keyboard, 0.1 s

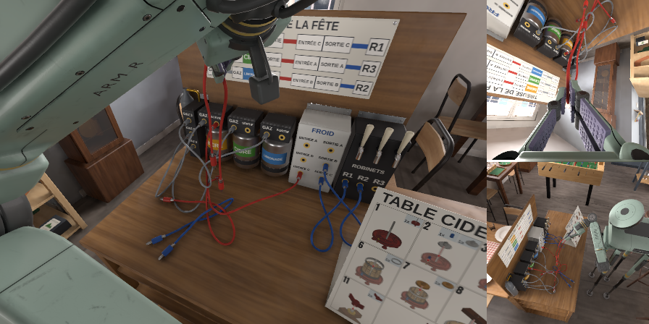R -35 85 347, -24 54 81, -90 20 -39, 5. Base. Camera 563, 0 63 78, 100 0 0

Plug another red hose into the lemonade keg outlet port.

> x5
